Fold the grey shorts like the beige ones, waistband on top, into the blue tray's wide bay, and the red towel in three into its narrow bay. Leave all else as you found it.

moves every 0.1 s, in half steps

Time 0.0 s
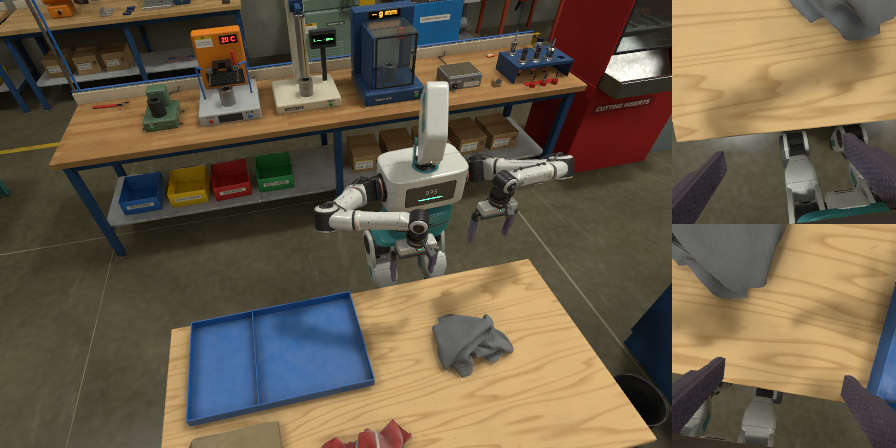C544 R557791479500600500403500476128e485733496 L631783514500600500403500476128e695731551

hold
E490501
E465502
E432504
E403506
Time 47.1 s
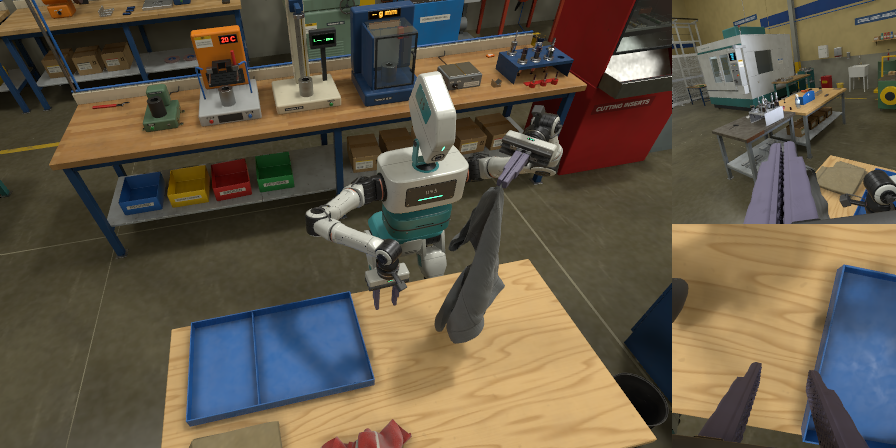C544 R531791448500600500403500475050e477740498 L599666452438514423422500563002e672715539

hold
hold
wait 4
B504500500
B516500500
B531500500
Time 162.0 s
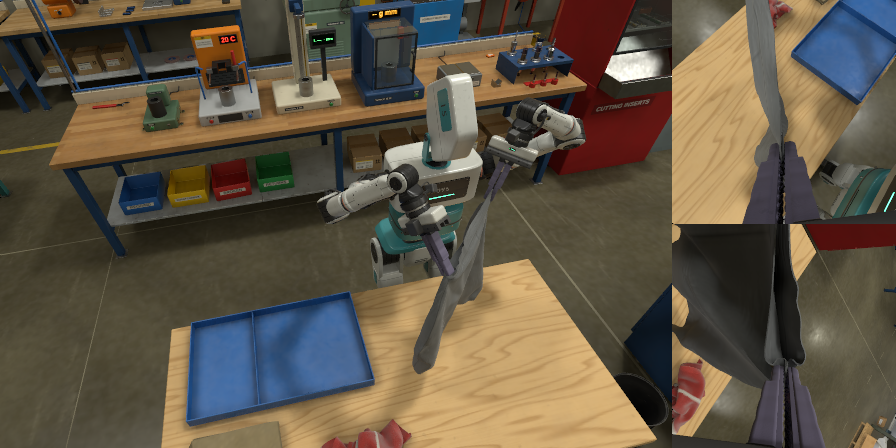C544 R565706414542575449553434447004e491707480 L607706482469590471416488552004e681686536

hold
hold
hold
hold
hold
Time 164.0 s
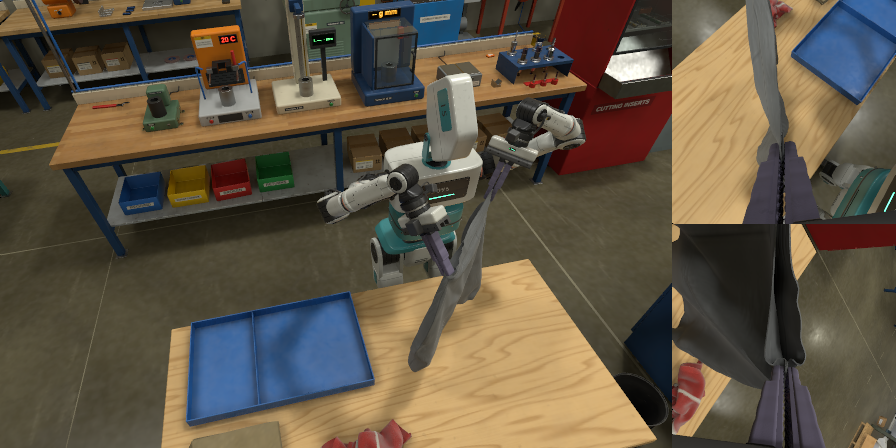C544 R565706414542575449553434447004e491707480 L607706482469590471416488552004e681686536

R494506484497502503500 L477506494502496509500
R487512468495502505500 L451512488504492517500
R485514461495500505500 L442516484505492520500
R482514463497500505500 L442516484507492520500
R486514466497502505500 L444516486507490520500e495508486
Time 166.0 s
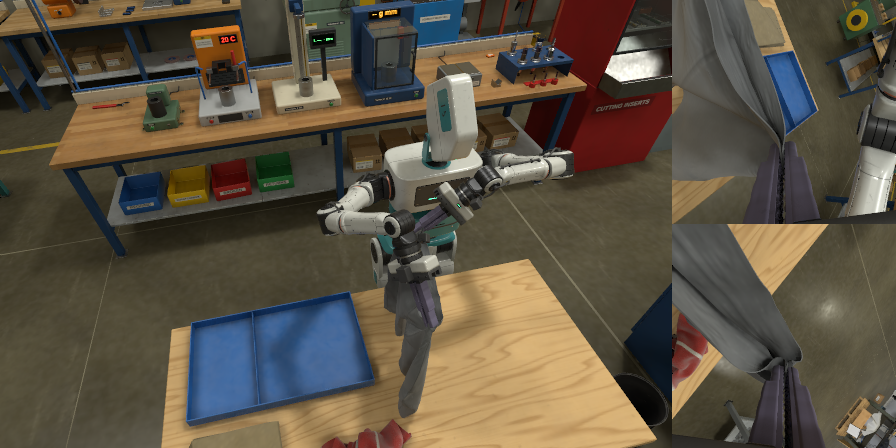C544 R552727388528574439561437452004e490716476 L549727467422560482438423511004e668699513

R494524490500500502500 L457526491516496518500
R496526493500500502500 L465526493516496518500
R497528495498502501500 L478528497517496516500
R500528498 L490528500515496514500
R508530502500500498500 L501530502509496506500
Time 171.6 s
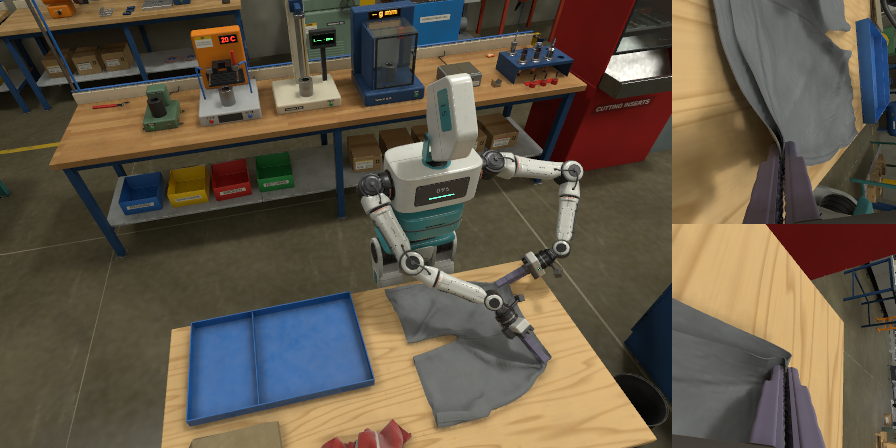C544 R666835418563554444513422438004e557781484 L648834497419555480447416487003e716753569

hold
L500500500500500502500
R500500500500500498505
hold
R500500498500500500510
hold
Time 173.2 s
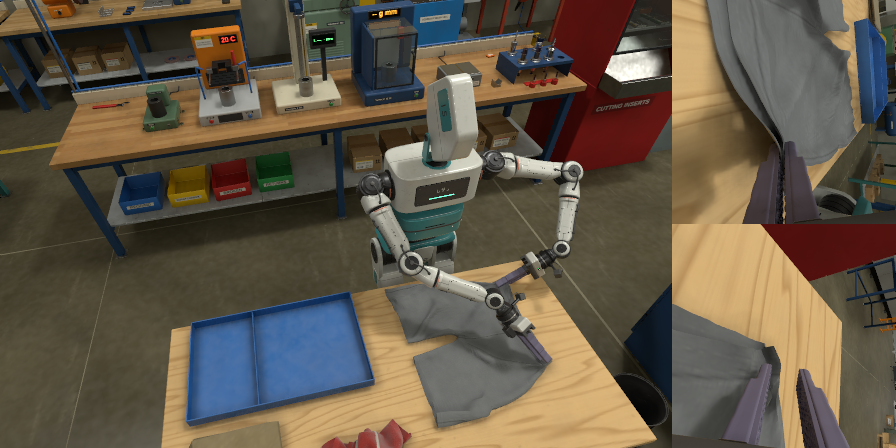C544 R665830418562557446516423438031e556780483 L648834496418554480447416487003e716754569

R472428514504492517500
R465442516502490519500e463458460
R458450519497484522500
R449456522494480525504
R440458524492478525500
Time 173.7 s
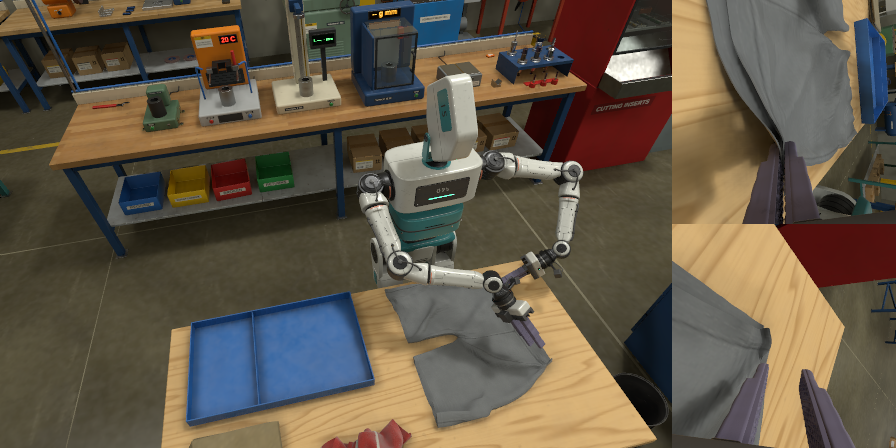C544 R654815423556567452538427443035e544769472 L647834497418554480447416487003e716754569

R434460527492478525500
R429464530491478527500
R426466531491478527503
R424472533493480527500e445456482
R422476534493480527500e444456486
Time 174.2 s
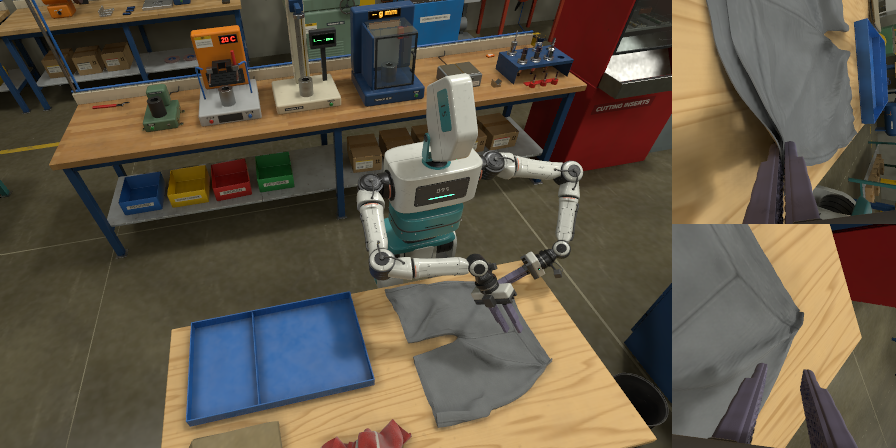C544 R635806431548576456565435459038e529759466 L647834497418554480447416487003e716754569

R423480535491478527500e447462491
R425484535492478525503
R430492534494476525500
R432496533496474526500
R434498533498472524500
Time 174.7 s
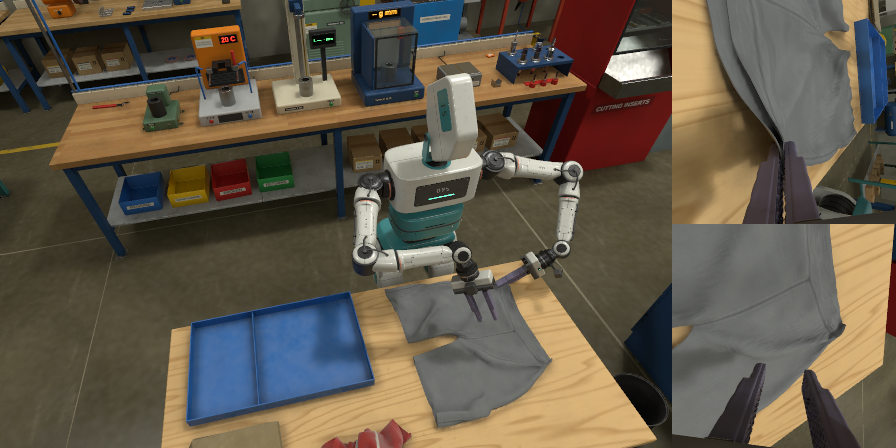C544 R615803441540583461585450481041e515751465 L648834496418554480447416487003e716754569

R436500534499470520500
R438502534502468519500
R438500534502468519503
R439500537501468521500
R439500537501468521500e463474509
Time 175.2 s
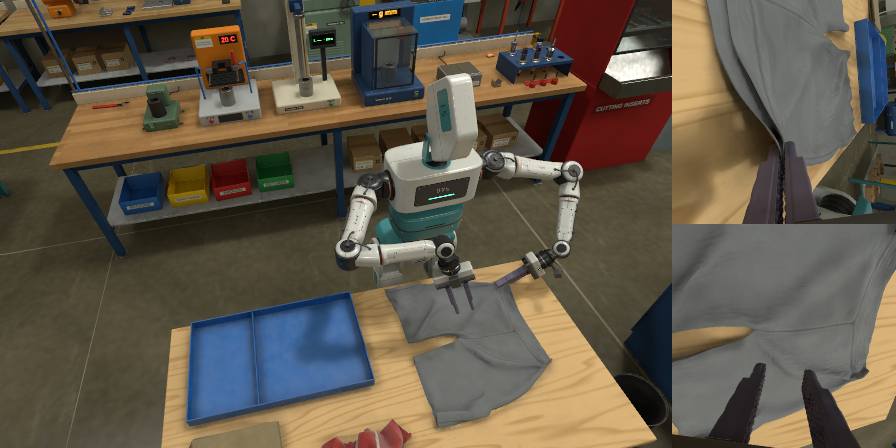C544 R598803451534590472594467508041e502747467 L647834497418554480447416487003e716754569

R440500535501470521500
R439500537502470519500
R443500538502468519500
R446500534501468521500
R449500533499468520500
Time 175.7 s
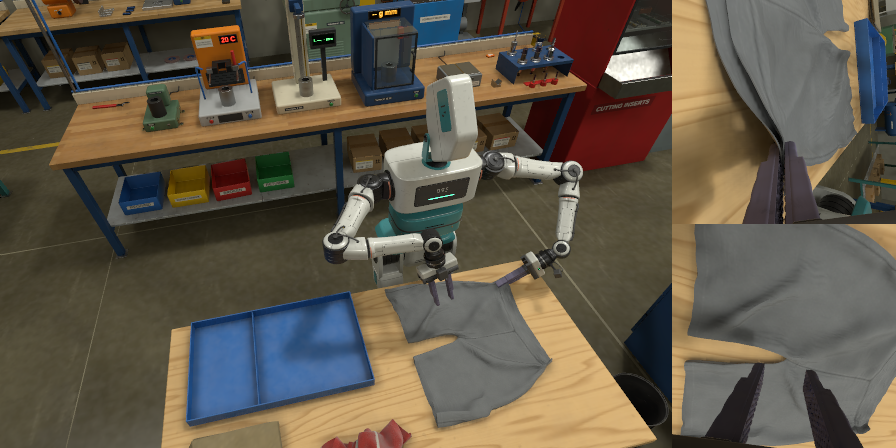C544 R583803460524595481592485536044e492742470 L647834497418554480447416487003e716754569

R449500533500468518500
R453502534502468519500
R455502530502468519500
R458502529505468514500
R460504529508466510500
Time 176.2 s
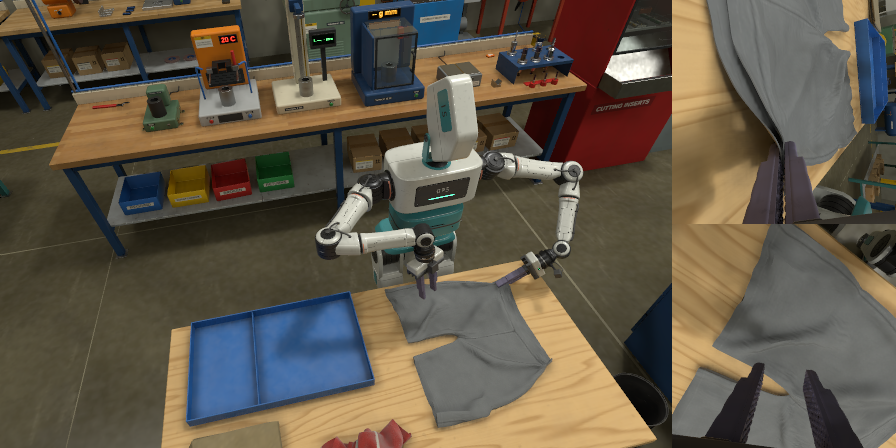C544 R570803469514598488578496563044e486740473 L648834496418554480447416487003e716754569

R462508528510464509500
R465512526511464507500
R467516525511466507500
R467518525509466506500e478504513
R467520525509464506500e483502512
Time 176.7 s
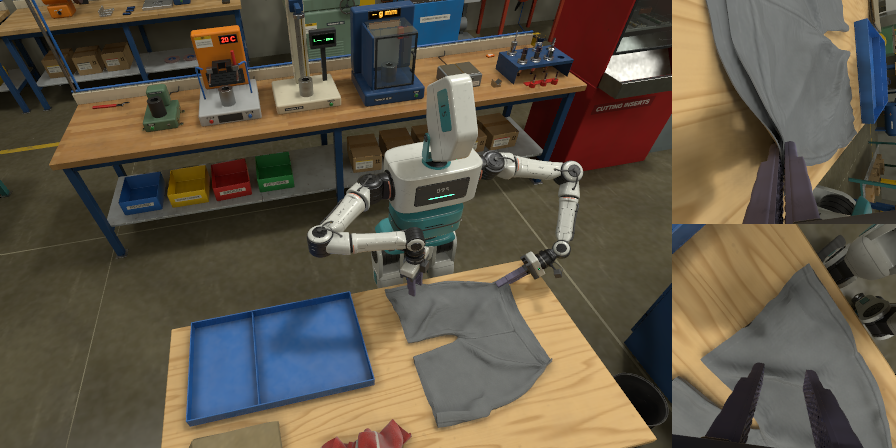C544 R560807476510600501553494585044e479741477 L648834496418554480447416487003e716754569

R467522525509464506500
R471524526511466507500
R471526524511466507500
R471526524509464506500
R471524526509464506500
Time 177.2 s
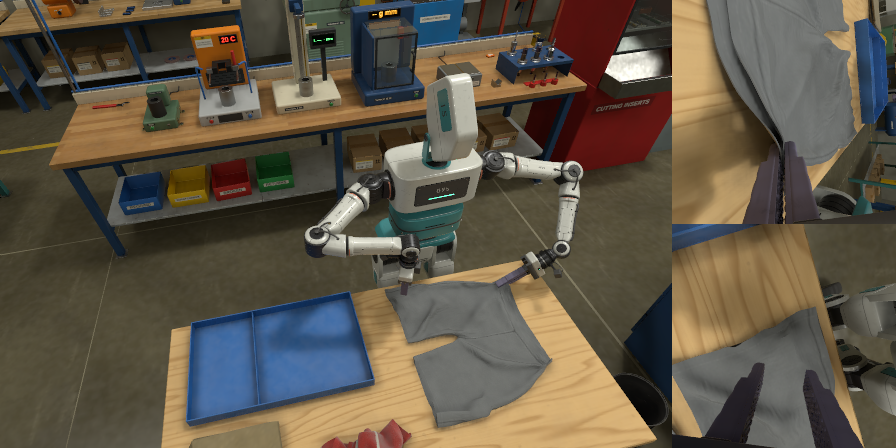C544 R552814483502599512522488597044e476744479 L647834496418554480447416487003e716754569

R473524526509464504500
R475526527510466500500
R475530527513466499500
R477532527513466499500
R479534528511464499500
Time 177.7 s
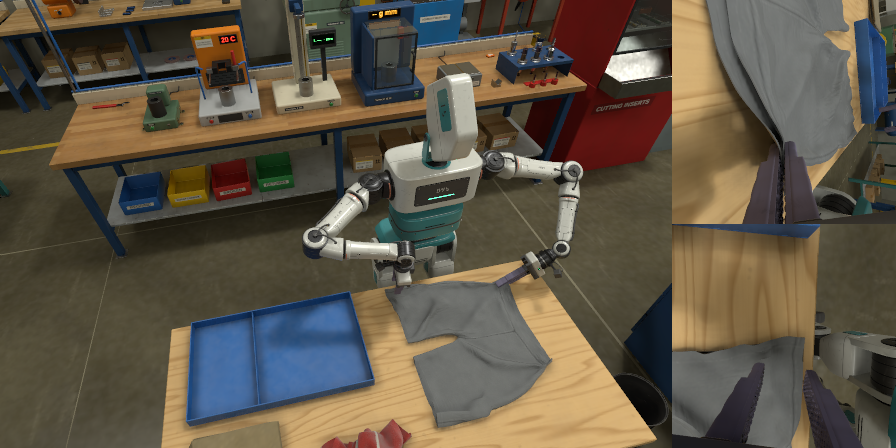C544 R545822490496597522489478597044e474748481 L647834496418554480447416487003e716754569

R479532526511468499500
R488518516507480498500
R497506505
hold
hold
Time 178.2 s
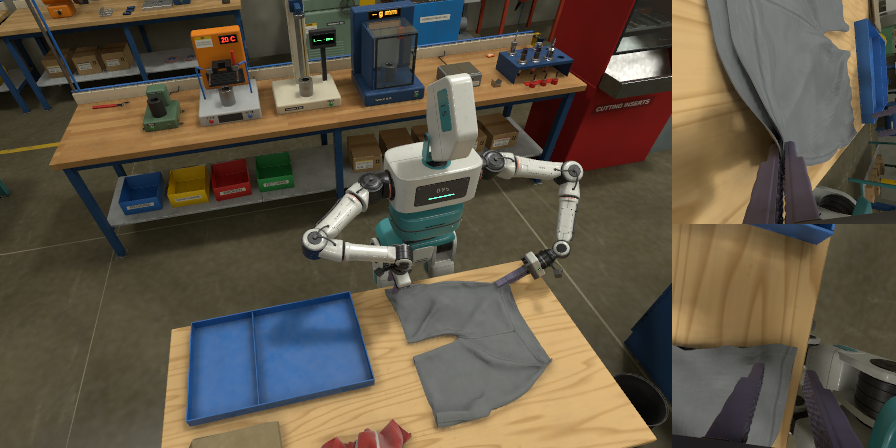C544 R543825493494597525477474594044e473750482 L648834496418554480447416487003e716754569

R497512503494502492500
R494522509490502483496
R493526513488502481500
R495526511487502478494
R495526511487502478500
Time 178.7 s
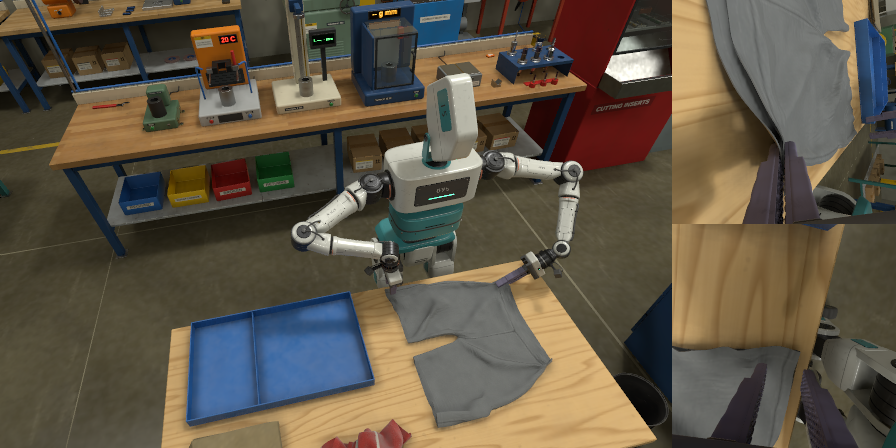C544 R542832495510598515475487596038e463751492 L648834496418554480447416487003e716754569

R493526511486502480497
R493528511488502481500
R496524509488502481500
R497514505493502488500
hold
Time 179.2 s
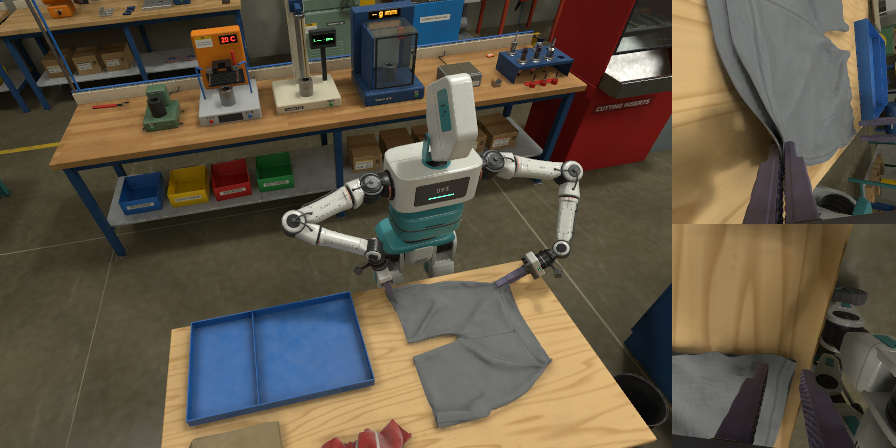C544 R541837498525597506476500597035e454750507 L647834497418554480447416487003e716754569

hold
hold
hold
hold
R502504500
R501510502
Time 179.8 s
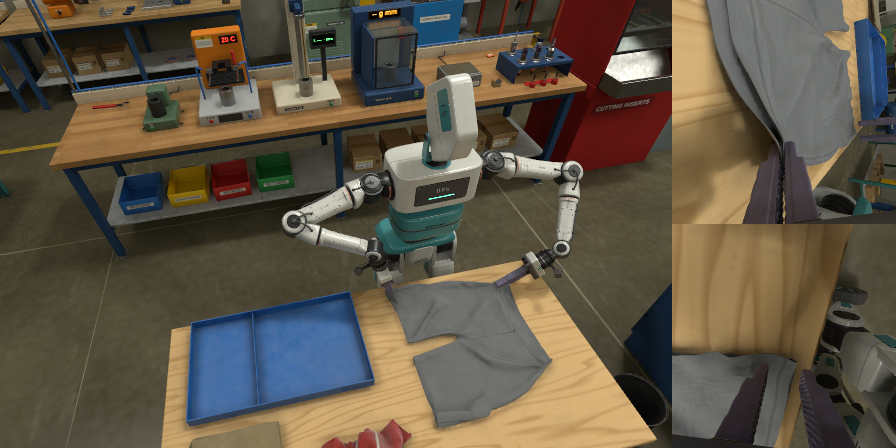C544 R541838498524597506476500597035e454750507 L647834496418554480447416487003e716754569

R501512502
R502512500
R504512501
R503510503
R504510501
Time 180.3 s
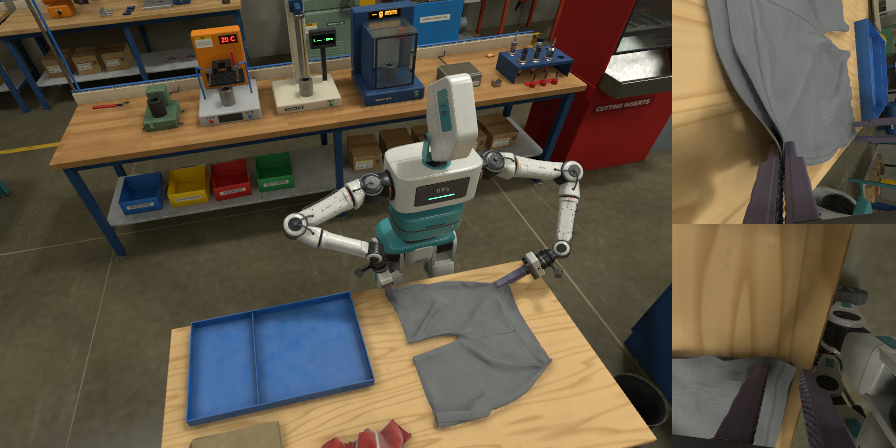C544 R541841498524597506476500597035e455751505 L647834496418554480447416487003e716754569

R502510500
R502510500
R501512502
R500500500
hold
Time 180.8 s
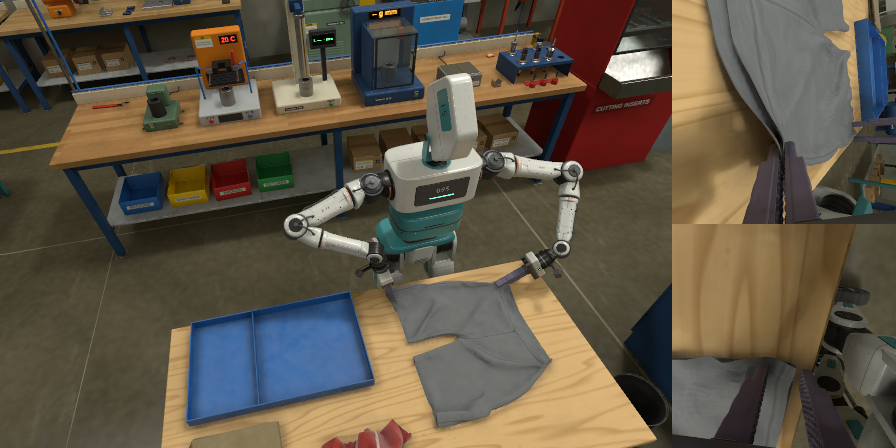C544 R542842498524597506476500597035e455752505 L648834497418554480447416487003e716754569

R500502500
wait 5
R500504500
hold
R500504502500500500495
hold
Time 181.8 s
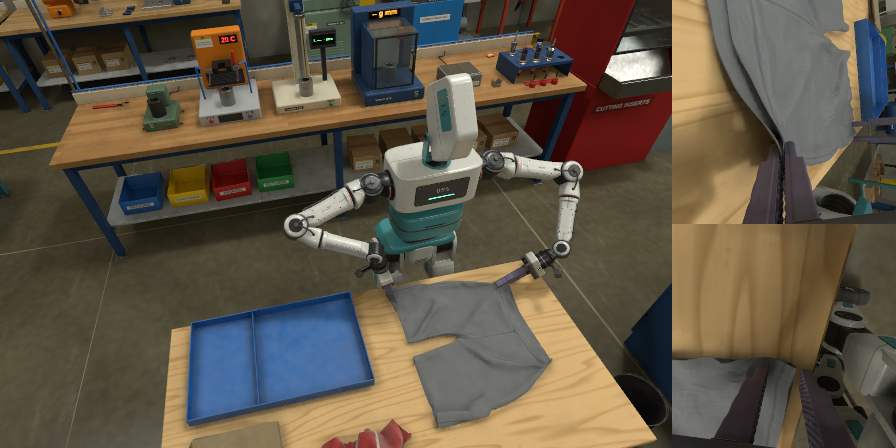C544 R542842498525597506476500597036e455752505 L648834497418554480447416487003e716754569

hold
hold
R500504502502500500495
hold
R500502502502500500497
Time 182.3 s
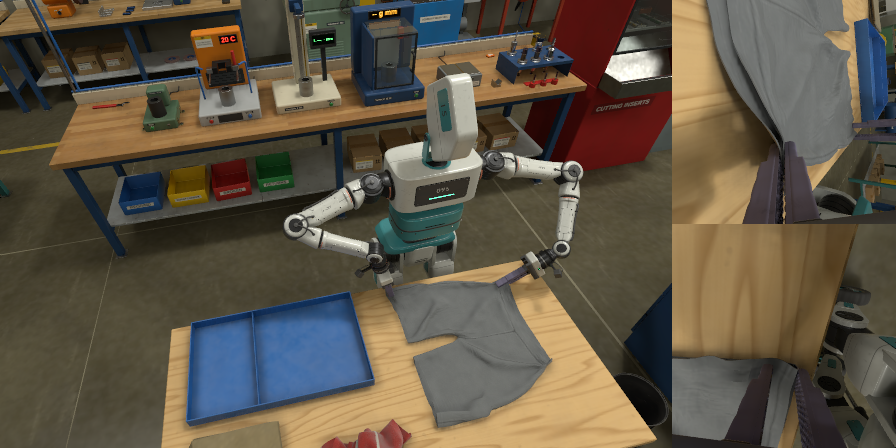C544 R542842498525597505476501597026e455752505 L648834497418554480447416487003e716754569

hold
R500504502502500500496
hold
R498504501500500500494
hold
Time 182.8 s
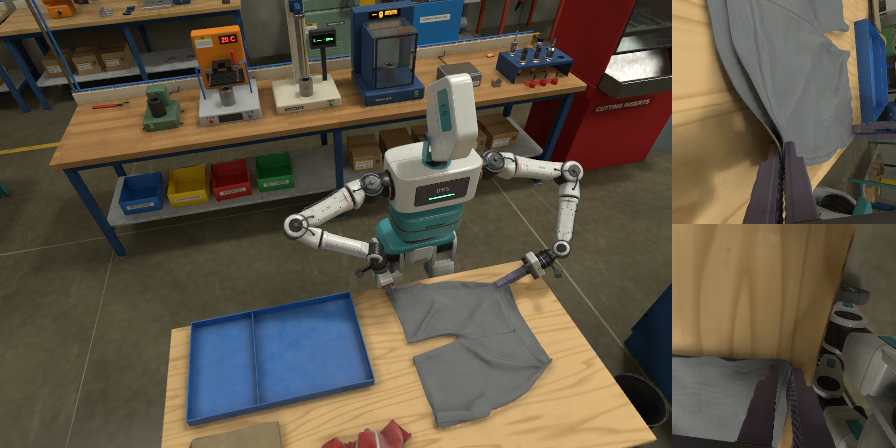C544 R542842498525597506476500597014e455752505 L648834497418554480447416487003e716754569

R500504500502500500495
hold
R500504498500500500497
hold
hold
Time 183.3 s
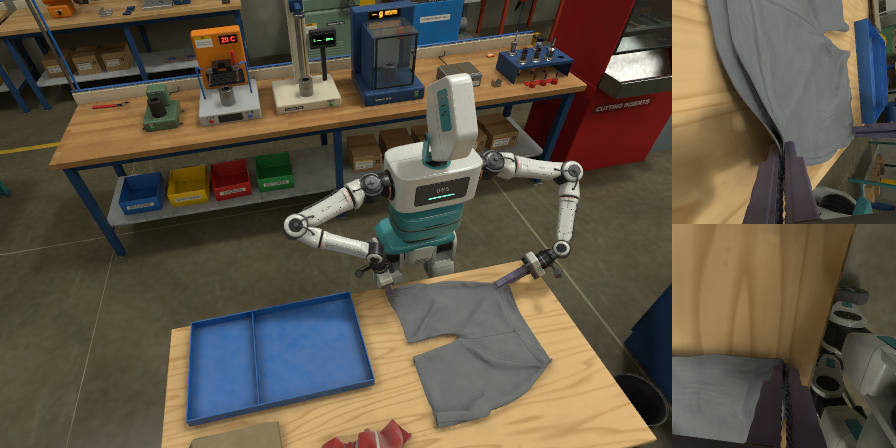C544 R542842498525597506476500597005e455752505 L648834497418554480447416487003e716754569

hold
hold
hold
hold
hold
hold
R500506500
hold
R500504500
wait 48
R501482494506500499500 L500488498506494501500
R503462488514498501500 L500476498514488503500
R503452486516498502495 L501470496516484502500
R503450486516498502500 L501472494516484502500
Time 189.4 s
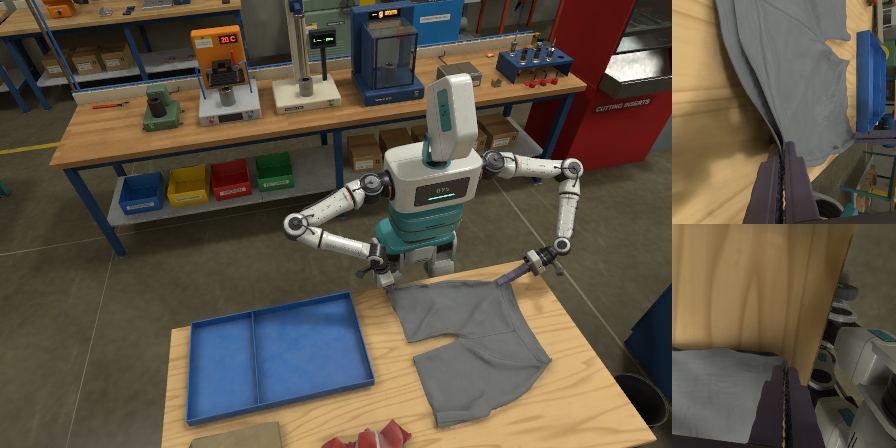C544 R542835496524596514475492597004e456750503 L648830496419555478450417477003e717752572

R504450484516498502500 L503472495516486504500
R504452483514498501500 L504472493516486504500
R504454483514498501500 L502474492516486504500
R504454483514498501500 L502474490516484504500
R505454479508498500500 L502474490516484504500
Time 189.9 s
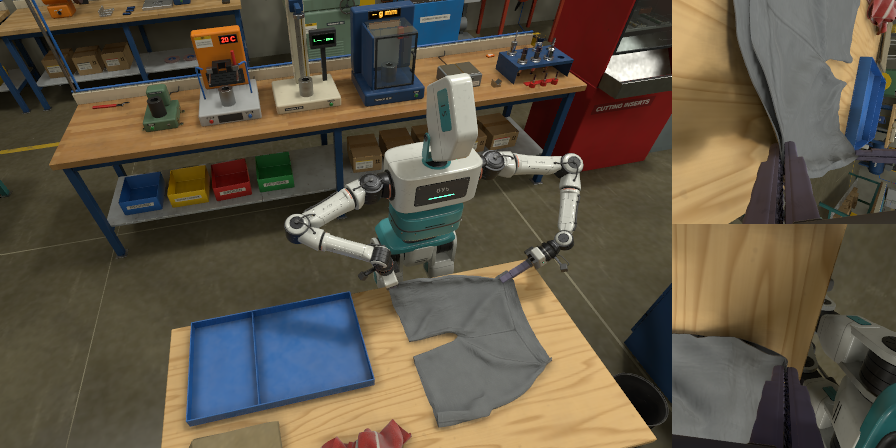C544 R543822492522594527474479594003e458748499 L648823494421556475457420458003e717749575

R505456479 L503474488516486504500
R506456477500500498500 L505476487516486504500
R507456473 L504474484516484504500
R507458473 L505474481516484504500
R507458471499500498500 L505476479515486506500
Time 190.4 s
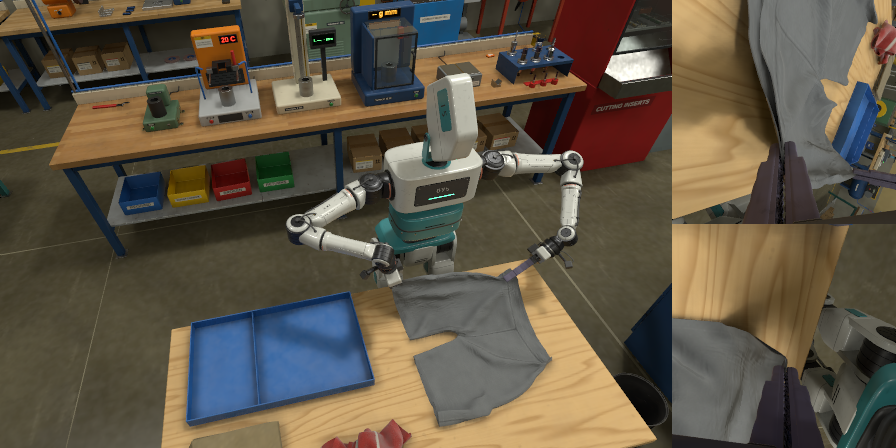C544 R545810485523593528473478594003e460746495 L649816490423557472467426441004e717747576

R508458469e507482487 L507478479515486506500
R508460469 L505478479516484504500
R508464469498502500500 L506478477516484504500
R508466467494502501500 L506480477516484504500
R509466465489500501500 L506480475515484506500
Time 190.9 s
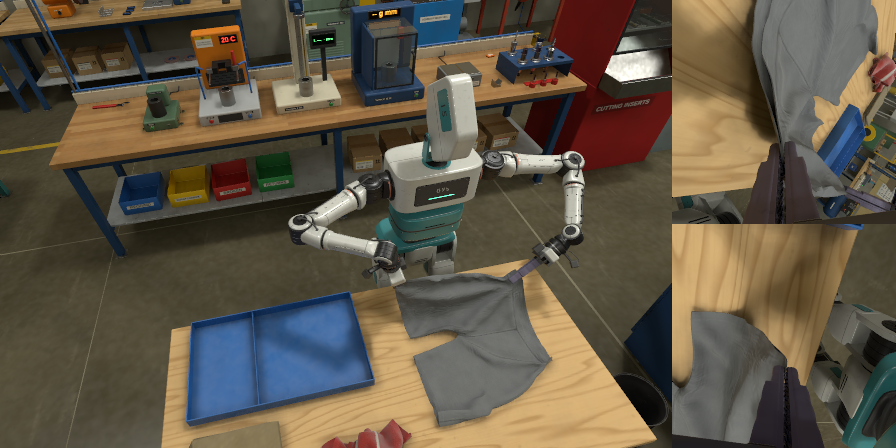C544 R547799476525593526474481595003e463742492 L651810484424558470480435427004e717746573

R509466463487502501500 L507480473515484506500
R510466461485502502500 L509482471515484506500
R510468459485502502500 L509482471515484506500
R511470457485502502500 L508482469515484506500
R511474457485502502500 L508484467516484504500
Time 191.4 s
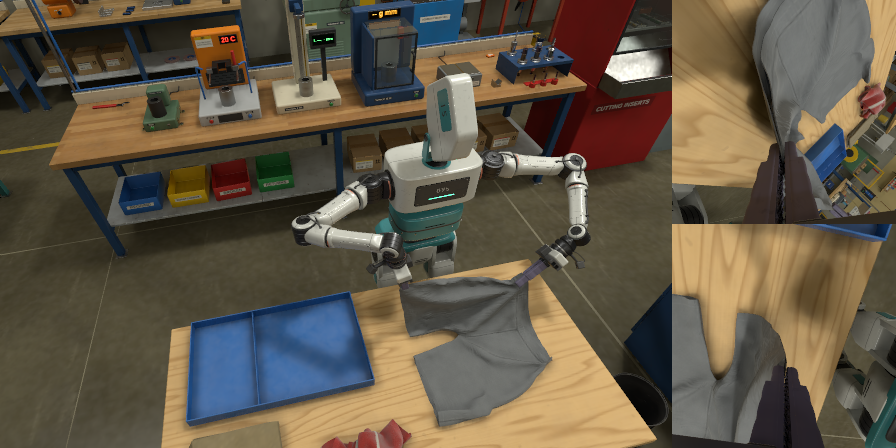C544 R550790465523596513475493597003e467739487 L653805476426558467495446416004e717746569

R509476455485502502500 L508486467516484504500
R511480455485502502500 L508490467515484506500e499494477
R511484453485502502500 L508492467513484505500e499488477
R511488453485502502500 L510496469513484505500e498492481
R511490453485500502500 L510496469513484505500e497498477
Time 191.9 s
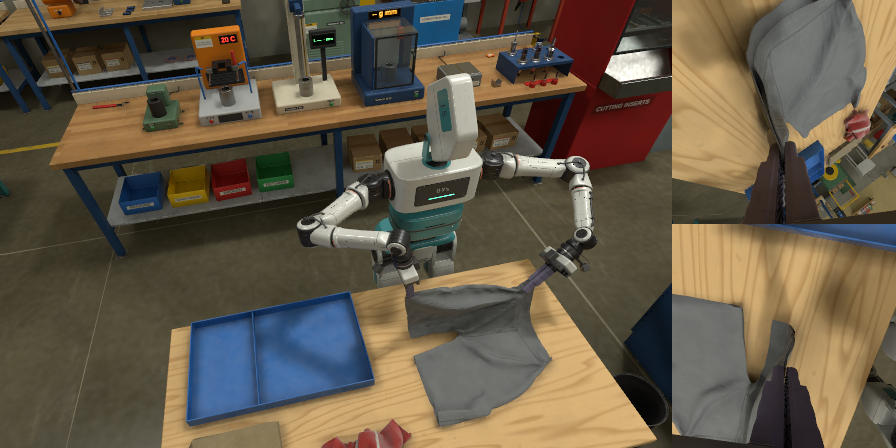C544 R553785453521598499477505597003e472736483 L655802467428559465510459410004e717745563

R512490451485500502500 L508496469513484505500e497500479
R512490451487502503500 L508496467513484505500
R510492451487502503500 L508496467513486505500
R512494450485502502500 L510496467513486505500
R512494450485502502500 L510498467513484505500
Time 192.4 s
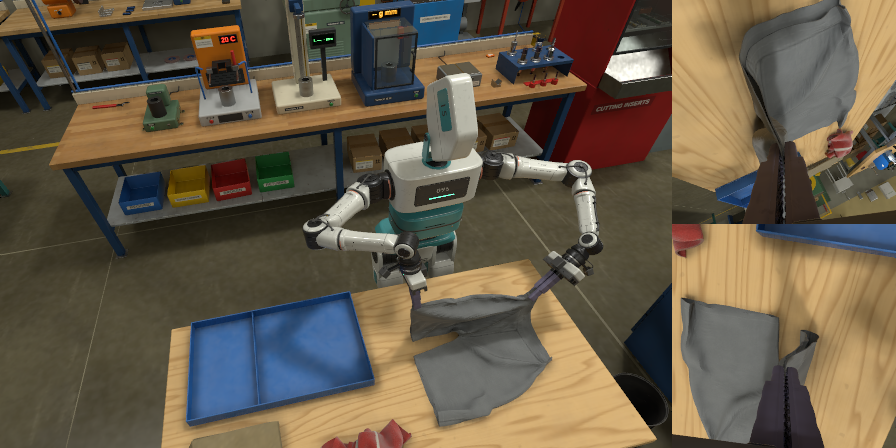C544 R556783439518597487478517596003e478734479 L657801458430560463525472407004e716745556

R512496450487502503500 L508498469513484505500
R512498451487500503500 L508498469513484505500
R510500451485500502500e517494490 L508500467513484505500
R510502451485502501500e516490492 L510502467513484505500
R512504451485502501500e517500490 L510504467513484507500
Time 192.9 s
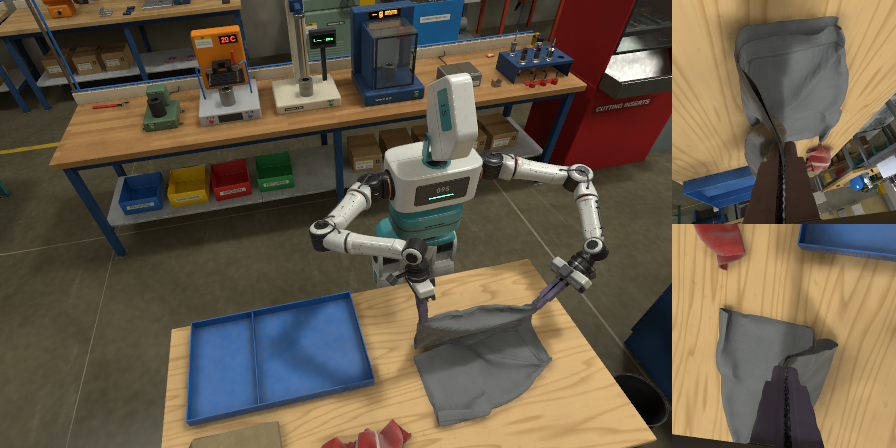C544 R559782426516596475478528593003e483733475 L659801449432561460540485409004e714744549

R514508452487502503500e519504488 L508506469513484507500
R512510450487502503500 L508508469513484505500
R512512451485502502500 L508510467511484505500
R510516453485502502500 L510510467511484507500
R511518453485500501500 L510512469513484507500
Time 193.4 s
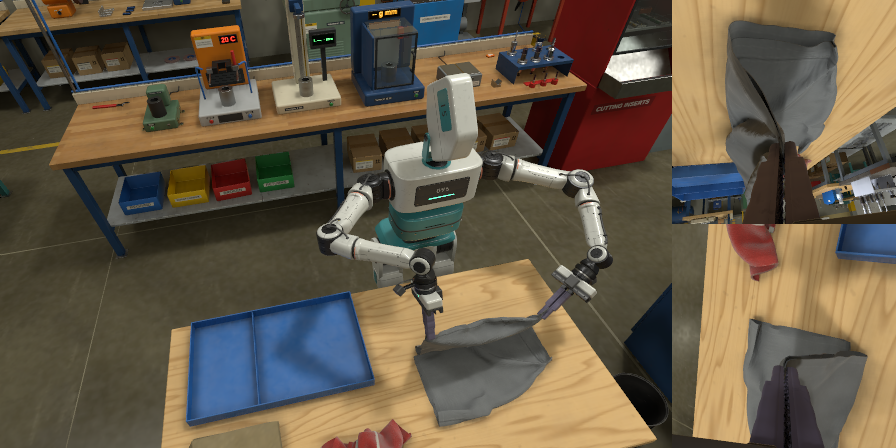C544 R563785414513592464479538590003e489734472 L661803441434562458552497415004e711745542

R511516453487500501500 L507512471513484505500
R511518455487502503500 L507512471513484505500
R511520455487502501500 L509512471513484507500
R511520457490500500500 L509516473513484507500
R510522459490500498500 L507516473513484507500
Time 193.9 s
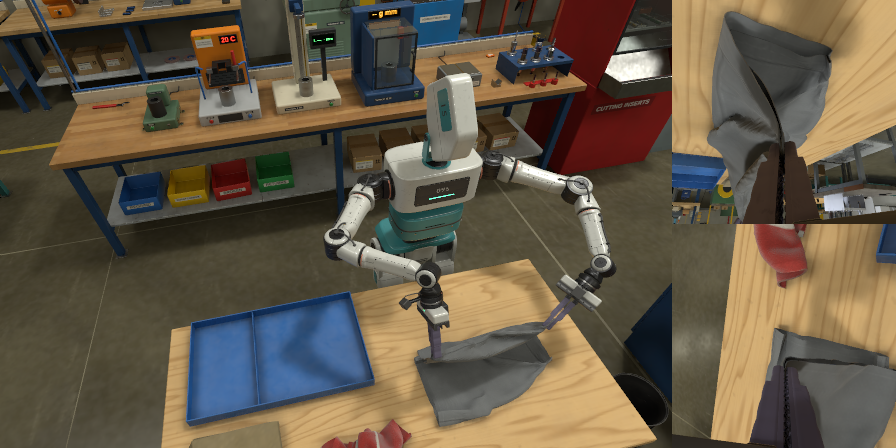C544 R566791400512588454479548585003e494738470 L664807432436563456565513425004e708746535

R510528459490500498500 L507516473513484507500e487518478
R510530459490500498500 L507518473513484507500e486524482
R510532461492500498500 L508522475513482507500
R510532461490500498500 L506522475511482507500
R507534465492500498500 L506522477511484507500
